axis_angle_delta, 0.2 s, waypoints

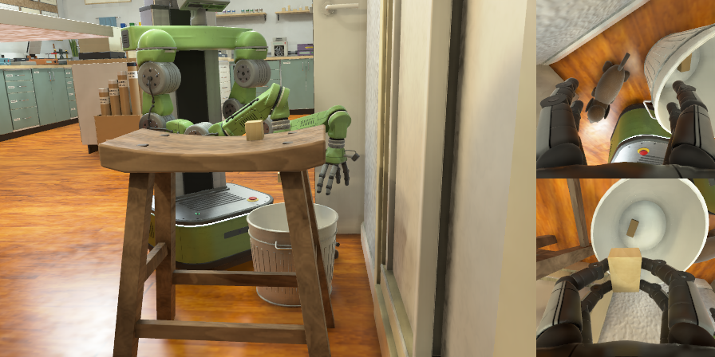R 475 38 426, 17 1 -99, -77 62 -13, 34, tips 18 -25 146, 18 25 146, -18 25 146, -18 -25 146. L 431 293 331, -7 -2 -100, 28 -96 0, 126, tips 18 74 147, 18 -74 147, -18 -74 147, -18 74 147. Camera 1576 -891 778, -77 59 -24, 62 79 -4

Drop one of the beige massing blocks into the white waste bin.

right position: -3.5 3.4 -9.5; rotation: -0.27 0.94 0.21 4.9; gripper: 1.8; thumb: 0.0 1.7 -0.6; index: 0.0 -2.5 -0.9; middle: 0.0 -2.5 -0.9; ring: 0.0 2.5 -0.9
left position: 0.0 0.0 0.0
